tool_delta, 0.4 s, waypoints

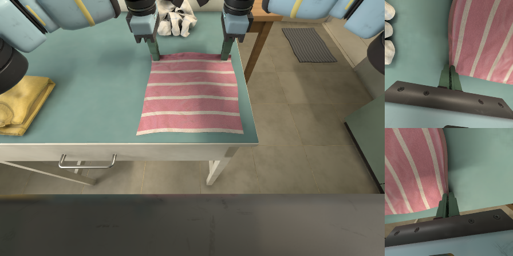R 99 317 426, -5 100 -3, 1 3 100, 3. L -112 317 424, 5 100 -3, -2 -3 -100, 2. Base. Head 0 62. Camera 1131, 0 88 47, 100 0 0

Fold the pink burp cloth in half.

R501497489499500500503 L501503489501500500498 B500500500
